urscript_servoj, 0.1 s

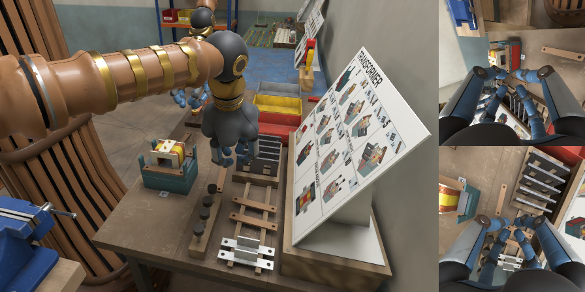R joints 43 72 -98 103 79 -71 80, 652 -64 144, 0 31 -95, 94 -32 -10, 20, tips 0 -20 179, 20 0 179, 0 20 179, -20 0 179. L joints 54 106 -138 135 56 0 52, 448 104 185, 6 -70 -71, -75 44 -50, 35, tips 0 27 179, 28 0 178, 0 -27 179, -27 0 179. Torso joints 471. Base. Camera 788 -573 542, -27 77 -58, 95 32 0
servoj([0.7432, 1.2485, -1.7053, 1.7946, 1.3770, -1.2390, 1.3978]) # right
rq_move(228) # right
set_thumb([0.000, -0.020, 0.179]) # right
set_index([0.020, 0.000, 0.179]) # right
set_middle([0.000, 0.020, 0.179]) # right
set_ring([-0.020, 0.000, 0.179]) # right
servoj([0.9381, 1.8426, -2.4157, 2.3496, 0.9840, -0.0077, 0.9051]) # left
rq_move(209) # left
set_thumb([0.000, 0.027, 0.179]) # left
set_index([0.028, 0.000, 0.178]) # left
set_middle([0.000, -0.027, 0.179]) # left
set_ring([-0.027, 0.000, 0.179]) # left
set_torso([0.471])
set_base([0.000, 0.000, 0.0000])

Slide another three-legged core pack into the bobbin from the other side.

servoj([0.6422, 1.2656, -1.6943, 1.7090, 1.3664, -1.2656, 1.5665]) # right
servoj([0.9384, 1.8431, -2.4160, 2.3499, 0.9837, -0.0067, 0.9049]) # left
set_middle([0.000, -0.028, 0.179]) # left
set_ring([-0.027, 0.000, 0.178]) # left
